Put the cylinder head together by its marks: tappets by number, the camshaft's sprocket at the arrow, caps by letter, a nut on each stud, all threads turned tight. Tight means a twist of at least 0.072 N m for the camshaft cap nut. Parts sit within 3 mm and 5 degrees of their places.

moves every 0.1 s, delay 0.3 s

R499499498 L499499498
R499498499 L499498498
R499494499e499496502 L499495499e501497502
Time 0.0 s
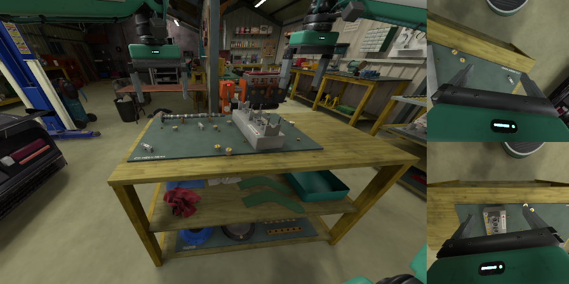C532 R565522362500600500404500473110e619497292 L465528353500600500404500473110e415488275 E484532

R499489498e499490502 L499490499e501492502
R500485498e499485501 L499485498e501487502
R500481498e499482502 L499481498e501484502
R499477499e498479502 L499477498e501481502
R499474498e497478502 L499474499e502480502
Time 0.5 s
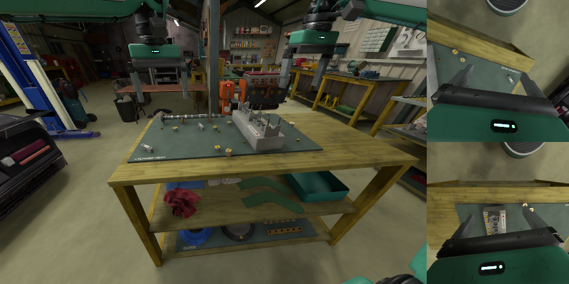C532 R565522362500600499404500473110e619497292 L465528353500600500404500473110e415488275 E484532

R499474498e497478502 L499474499e502480502
R499475498e498478502 L500475498e502480502
R499477499e498479502 L500477498e501480502
R499478499e498479502 L499478499e501480502
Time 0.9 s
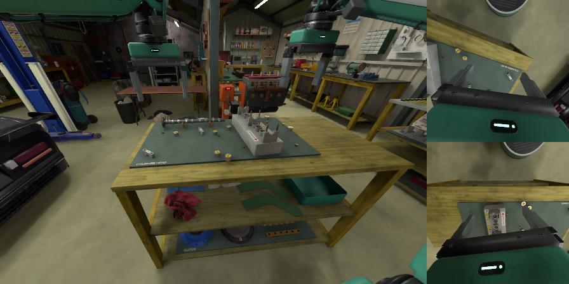C532 R565521362500600499404500473110e618496292 L464527353500600500404500473110e415488275 E484532

R499477499e498478502 L499478499e501480502
R499478498e499479502 L499479498e501480502
R499477498e499479502 L499478498e501480502
R499478498e499479502 L499478498e501481503
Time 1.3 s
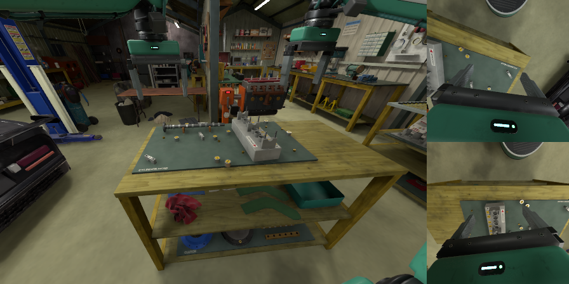C532 R565520362500600499404500473110e618496292 L465527353500600500404500473110e415488275 E484532

R499479499e499479502 L499479499e501481503
R499478499e499479502 L499478499e501480502
R500478498e499479502 L499479498e501480502
R500477498e499479502 L499477498e501480502
